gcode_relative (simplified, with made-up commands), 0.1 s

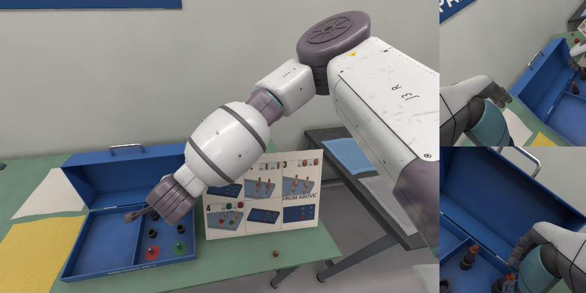R 531 88 106, 4 1 -100, 99 10 4, 29, tips 21 34 153, 30 82 154, 5 83 154. L 488 496 356, 1 1 -100, -90 44 -1, 119, tips 22 14 152, 30 -130 154, 6 -130 154. Base. Head -10 42. Camera 199 -14 649, 73 -13 -67, -17 -98 0

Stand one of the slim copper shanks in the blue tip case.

T1 G91 G1 X-3.7 Y0.0 Z19.6 A-0.2 B0.3 C0.0 S28.4
